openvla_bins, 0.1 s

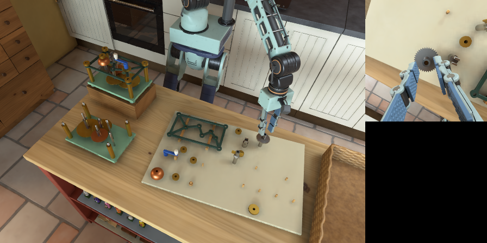R 323 26 960, 4 72 69, -94 27 -23, 30. Base. Camera 1703, 1 -63 -77

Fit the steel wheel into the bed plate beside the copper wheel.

128 130 130 128 128 128 56 128 128 128
